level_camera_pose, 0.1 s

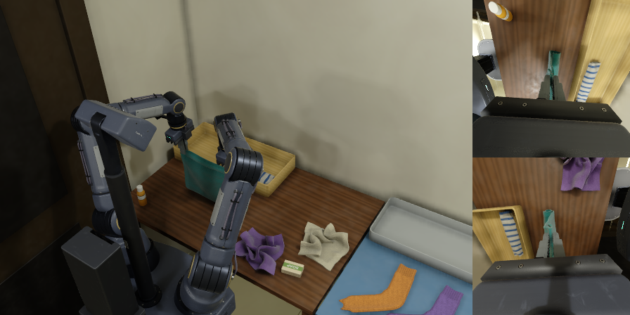R -68 1144 1346, 6 100 8, -57 10 -82, 7. L -259 1141 1483, 5 100 7, 57 -9 82, 5. Base. Camera 1376, -3 63 78, 100 5 0
R483786586506600508443510418007 L435785621505600507557491582005 B500500500

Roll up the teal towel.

R486786590507599510443512419007 L438785625506599510557489581005
